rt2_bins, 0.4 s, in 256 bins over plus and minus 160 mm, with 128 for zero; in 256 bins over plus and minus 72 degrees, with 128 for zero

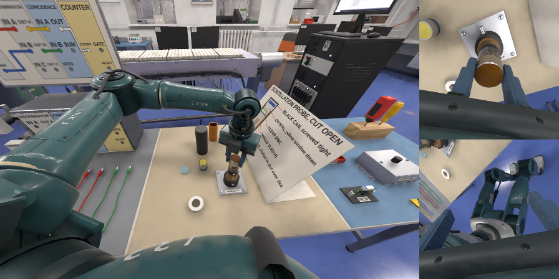R 279 -292 275, -2 53 -85, -12 -84 -52, 110. L 434 42 130, 0 1 -100, -20 -98 -1, 37. Base. Head 18 41. Camera 109 26 498, 72 23 -66, 31 -95 0

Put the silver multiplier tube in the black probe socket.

0 128 128 128 128 128 128 0 128 128 120 129 128 127 184 128 128 128 128 128
